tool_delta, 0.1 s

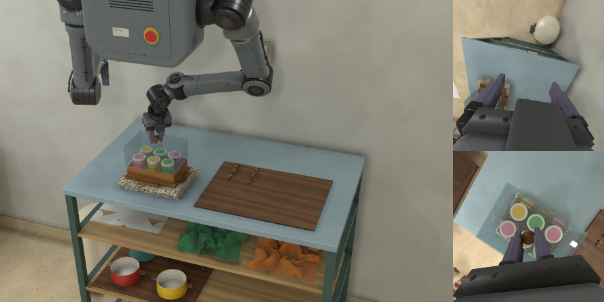R -261 1099 2013, -14 94 32, 92 0 39, 25. L -502 1010 2267, 1 100 0, 29 -1 96, 94. Base. Camera 1288, 0 50 87, 100 0 0

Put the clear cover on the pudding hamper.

R499500504500500500489 L500500500 B500500500
